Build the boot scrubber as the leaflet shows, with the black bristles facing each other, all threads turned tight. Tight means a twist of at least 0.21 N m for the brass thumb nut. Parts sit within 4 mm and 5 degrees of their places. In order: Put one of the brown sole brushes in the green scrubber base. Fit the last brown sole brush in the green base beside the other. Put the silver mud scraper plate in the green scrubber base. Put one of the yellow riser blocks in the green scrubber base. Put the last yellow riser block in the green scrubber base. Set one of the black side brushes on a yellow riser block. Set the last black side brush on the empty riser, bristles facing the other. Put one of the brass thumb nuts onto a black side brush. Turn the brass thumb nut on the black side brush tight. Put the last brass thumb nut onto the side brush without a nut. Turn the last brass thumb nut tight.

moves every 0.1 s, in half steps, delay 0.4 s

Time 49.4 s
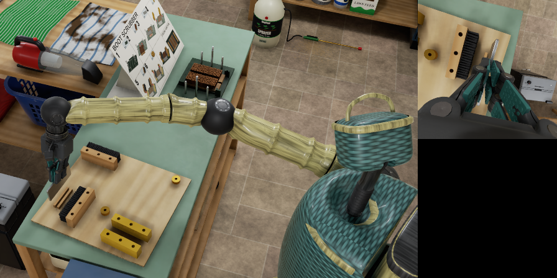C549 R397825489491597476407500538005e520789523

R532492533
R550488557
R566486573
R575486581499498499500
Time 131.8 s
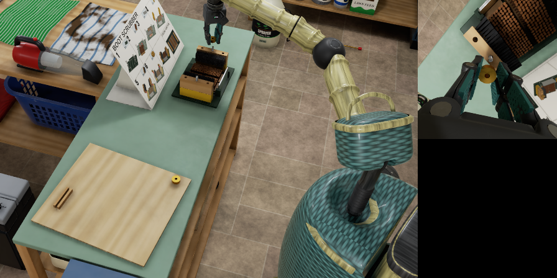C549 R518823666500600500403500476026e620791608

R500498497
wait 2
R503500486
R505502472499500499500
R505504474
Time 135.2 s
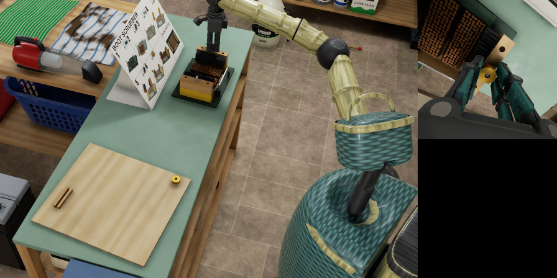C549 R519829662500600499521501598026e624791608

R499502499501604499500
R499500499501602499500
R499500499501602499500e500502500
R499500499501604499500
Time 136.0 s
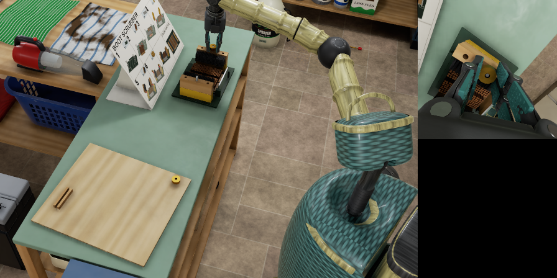C549 R519829662500600499598500481026e625790608

R500500497500602500500e500498500
R500500497500600500500
R500500497500590500500
R500500497500574500514
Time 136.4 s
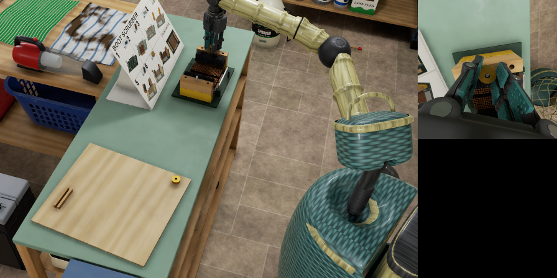C549 R519829662500600500557500418026e625788608

R500500497500544500500
hold
hold
R500498500500494500500
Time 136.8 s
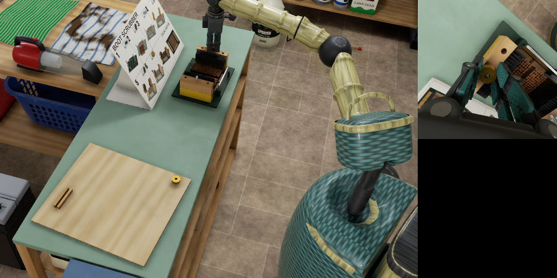C549 R519829662500600500490500400026e625787608

R499498499500468500500
R499500499500438500500e494508503
R499500499500416500500
R500498500500402500500
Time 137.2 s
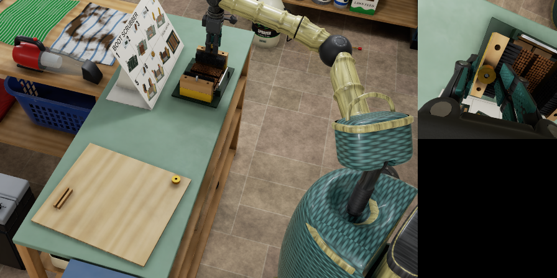C549 R519829662500600500478500402040e625787608

R501498499500398500500
R500498497500396500500
R499500499500396500500e499510501
R499500499500396500500
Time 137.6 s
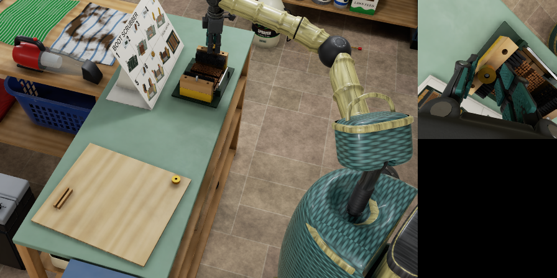C549 R519829662500600499528499404040e625788608

R499500499500396500500
R500498497500396500500
R500498497500396500500
R500498500500396500500e503508500
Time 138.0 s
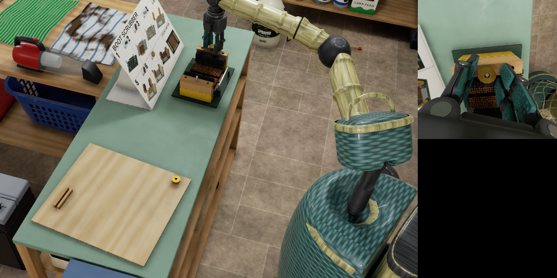C549 R519829662500600499587499451040e625790608

R500498500500396500500
R499500499500396500500
R499498496500396500500
R500498497500396500500
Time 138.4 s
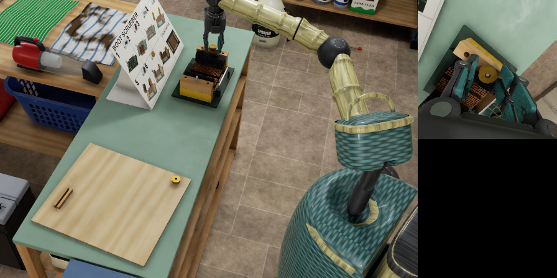C549 R519829662500600499596500527040e624790608

R500498500500396500500e501512501
R500498500500396500500
R499500499500396500500
R499498499500396500500
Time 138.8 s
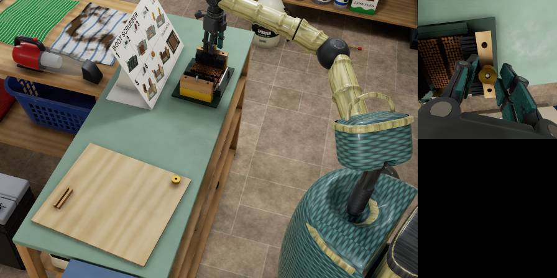C549 R519829662501600499558500581040e624791608

R500498497500396500500
R499500499500398500500
R500500500500398500500
R500498500500396500500e499508501
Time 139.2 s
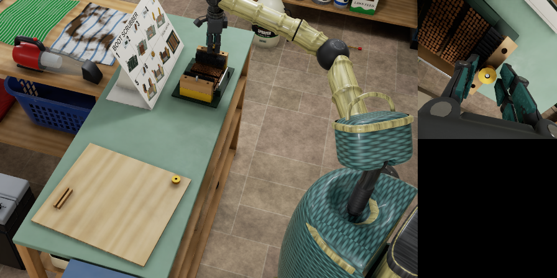C549 R519829662500600500483500599040e624792609

R500498497500396500500
R500500497500396500500
R499498499500396500500
R499498499500404500500
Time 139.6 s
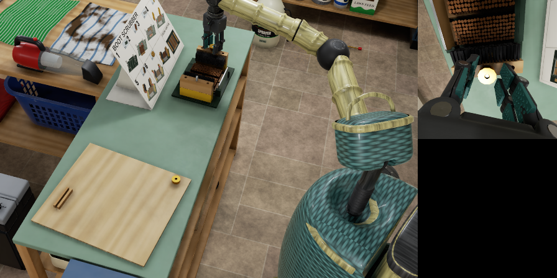C549 R519829662500600500414500550040e624793609

R499498499500418500500
R501498499500448500500e499504501
hold
hold
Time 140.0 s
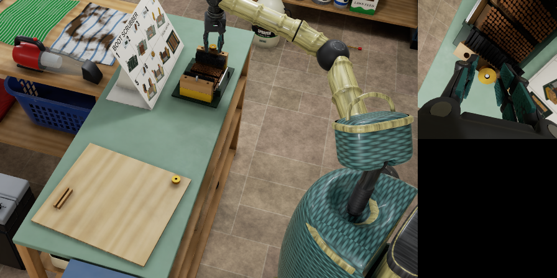C549 R519829662500600500403500475040e624793609

R499500499501500499500
hold
R499500499500500500460
hold
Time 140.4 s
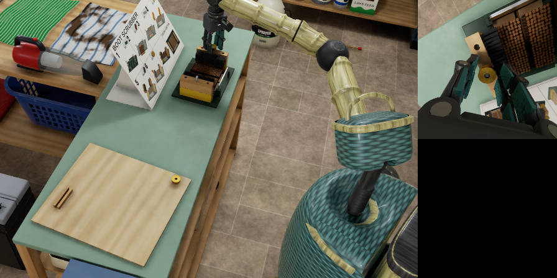C549 R519829662500600499415499447040e624794609

hold
R500498497
R500498497500502500500
R500498497500526500500
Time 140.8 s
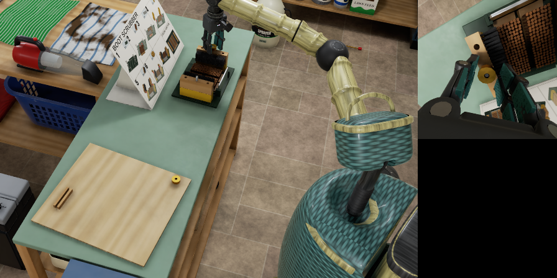C549 R519829662500600500415500447037e624794609

R500498497500556500500
R497498497500580500500e503474494
R497498497500598500500e504440487
R499498496500604500500e498414482
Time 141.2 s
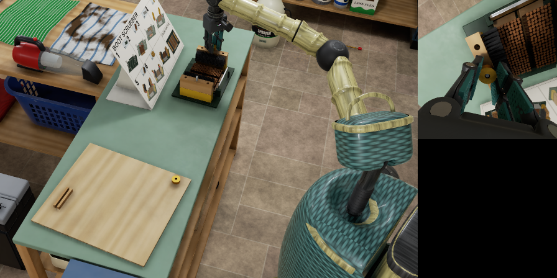C549 R519829662500600500415500447025e624794609

R499498496500606500500e497406475
R500498497501608499500e493426476
R500498497501606499500
R499498499500606500500
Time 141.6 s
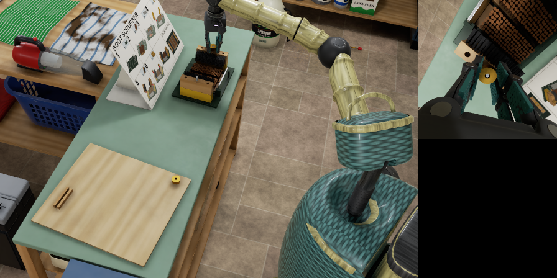C549 R519829662500600500400500501025e625787608

R499498499500604500500
R499498499500602500500
R499498499500602500500
R500498497500604500500
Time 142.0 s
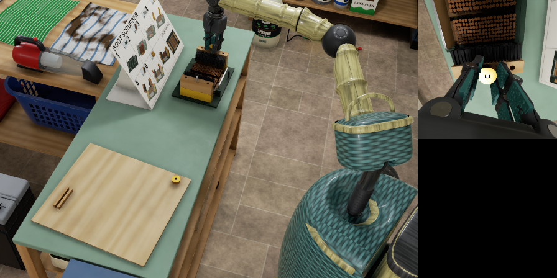C549 R519830662500600500438500579025e624772603

R500498497500606500500
R500498497500604500500
R500498497500604500500
R500498497500604500500
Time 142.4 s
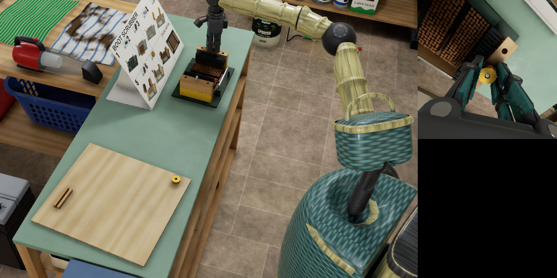C549 R519830662500600500511500599025e623769602

R500498497500604500500
R500498497500602500500
R500498497500604500500
R500498497500604500500e490474487
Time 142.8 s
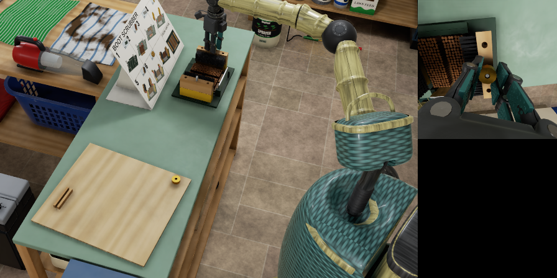C549 R519830662500600500578500562025e622766600

R500498497500604500500
R500498497500606500500
R500498497500606500500
R500498497501608499500
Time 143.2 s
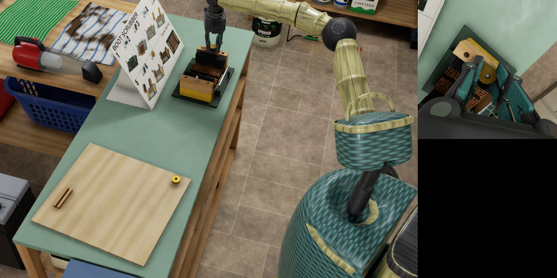C549 R519830662500600499599500490025e620761598

R500498497501610499500
R501498499500608500500
R501498499500596500500
R501498499501580499515
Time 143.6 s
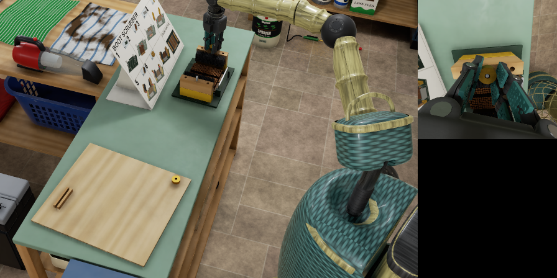C549 R519830662500600499570499429025e619758596

R500498497501548499500
R499496499
R500496500500502500500
R500498500500496500500
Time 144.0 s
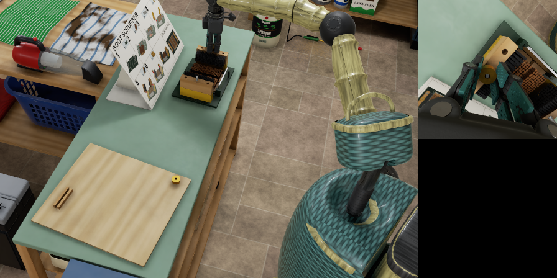C549 R519830662500600499499499400025e616753593

R500500497500472500500
R500500497500440500500
R500500500500414500500
R499498499500398500500
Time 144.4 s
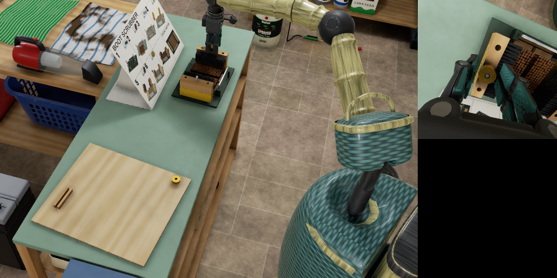C549 R519829662500600500478500402040e615752592

R499500499500392500500
R499500499500392500500
R500498500500392500500
R501498499499394499500
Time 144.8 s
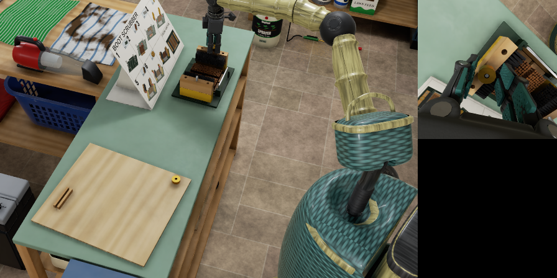C549 R519829662500600500527500404040e618755595

R499498499500396500500
R499500499500396500500
R500500497500396500500
R499500499500398500500
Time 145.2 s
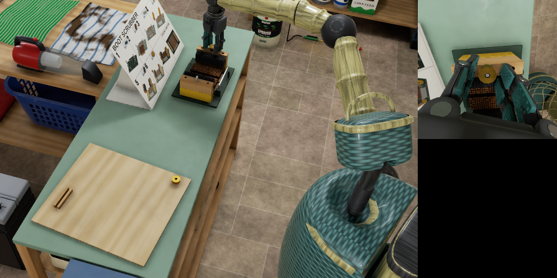C549 R519830662500600500583500445040e620759597

R499498499500396500500
R500500497500396500500
R501500499500396500500
R500498500500396500500
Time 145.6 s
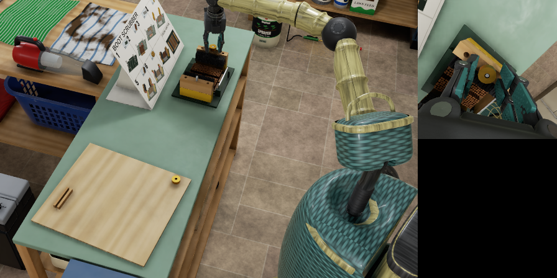C549 R519829662500600500596500529040e622764600

R499498499499396499500
R499500499499398499500
R499500499500398500500
R500498497500396500500
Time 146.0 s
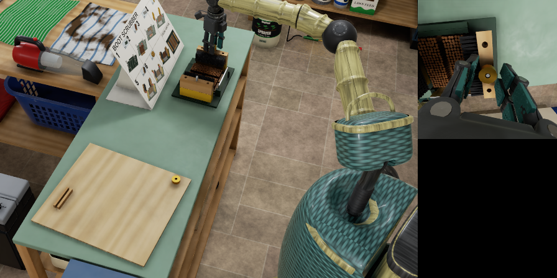C549 R519830662500600500556500583040e623767601

R501498499500396500500
R500500500500396500500
R499500499500396500500
R499500499500396500500
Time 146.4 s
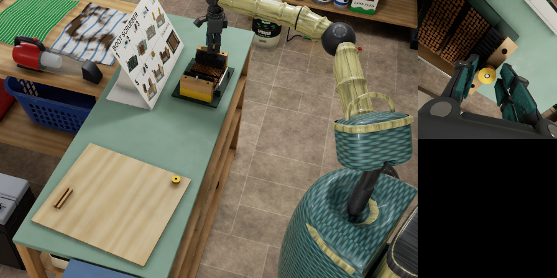C549 R519830662500600500472500596040e623772603

R500498497500396500500
R500498497500398500500
R499498499500398500500
R499500499499406499500
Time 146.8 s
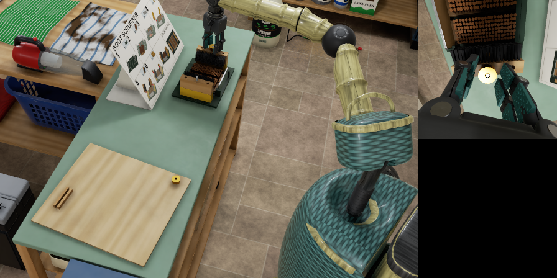C549 R519830662500600500418500557040e624774604

R500500500499420499500
R500498500500452500500
R500498497501482501500
R500498497
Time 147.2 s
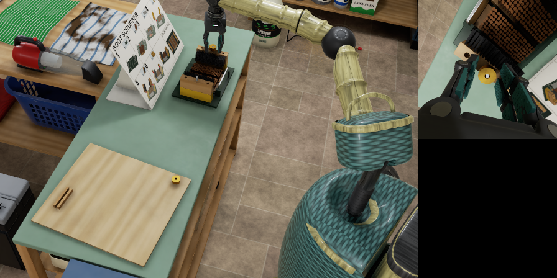C549 R519829662500600500403500474040e624777605

hold
hold
hold
R500498497500500500460
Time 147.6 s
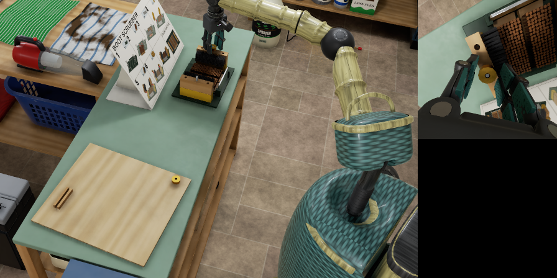C549 R519830662500600500416500447040e625778605

hold
hold
hold
R499498499500514500500
R499498499500544500500
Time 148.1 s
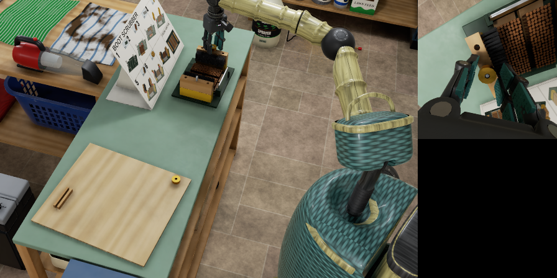C549 R519830662500600500415500447026e625778605

R499500499500572500500e494474492
R499498499500592500500
R499498499501600499500e493472490
R500498500500604500500
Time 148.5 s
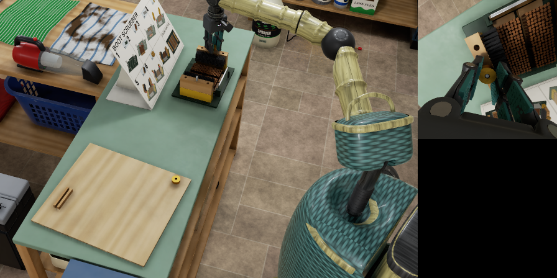C549 R519830662500600499411500454025e625777605

R500498500500604500500
R500498500501604499500
R501498499501604499500
R500498497500604500500
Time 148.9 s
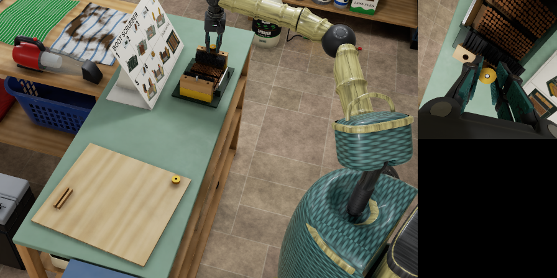C549 R519830662500600500402500521025e624771603

R500498497500604500500
R500498497500604500500
R500498497500604500500
R500498497500604500500
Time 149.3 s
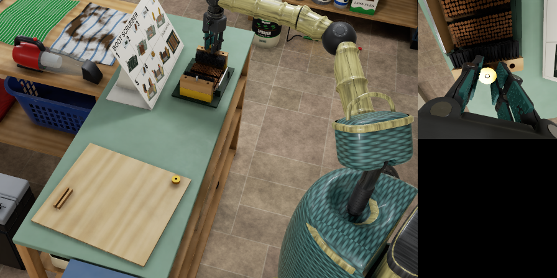C549 R519830662500600500438500578025e623769602

R500498497500604500500e490476487
R500498497500604500500
R500498497501604499500
R500498497500604500500
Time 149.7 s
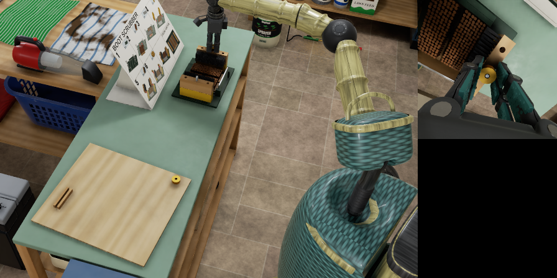C549 R519830662500600500521500598025e622765600

R500498497500604500500
R500498497500600500500e494488494
R500498497500594500500
R500498497500594500500
